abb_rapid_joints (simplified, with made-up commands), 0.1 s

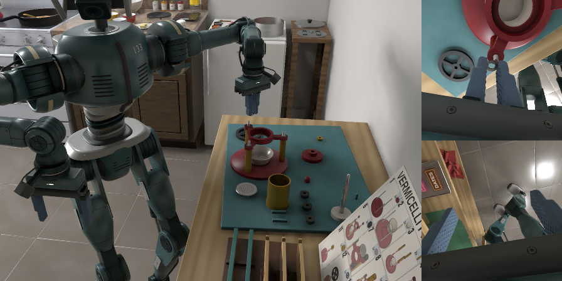R joints 107 68 -108 115 -85 86 -88, 404 -312 1014, 0 -1 -100, -72 -69 1, 96. L joints 95 92 -89 133 -86 95 -144, 300 360 1028, 1 1 -100, -8 -100 -1, 14. Torso joints 432. Base. Camera 1151 -480 1608, -68 53 -50, 62 78 -1
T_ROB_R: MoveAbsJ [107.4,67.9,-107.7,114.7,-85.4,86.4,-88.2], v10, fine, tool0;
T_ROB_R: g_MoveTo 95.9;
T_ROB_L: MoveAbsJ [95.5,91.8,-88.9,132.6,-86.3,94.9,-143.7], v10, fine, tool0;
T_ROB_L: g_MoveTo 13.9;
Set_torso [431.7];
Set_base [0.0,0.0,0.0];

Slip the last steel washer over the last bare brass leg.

T_ROB_L: MoveAbsJ [94.6,92.0,-89.3,134.6,-86.4,93.6,-142.6], v100, fine, tool0;
T_ROB_L: g_MoveTo 0.0;
